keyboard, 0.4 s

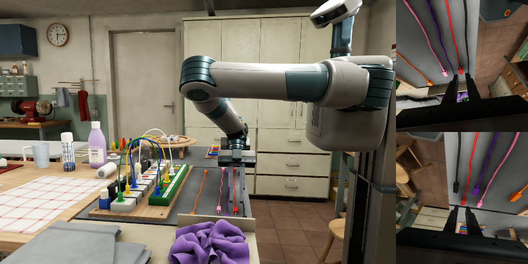R 179 344 1210, 8 78 62, -99 0 13, 22. L 125 343 787, -8 78 -63, 99 0 -13, 22. Base. Camera 387, 0 16 99, 100 0 0

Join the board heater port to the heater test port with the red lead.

R> s1 L> a1 f2 s2
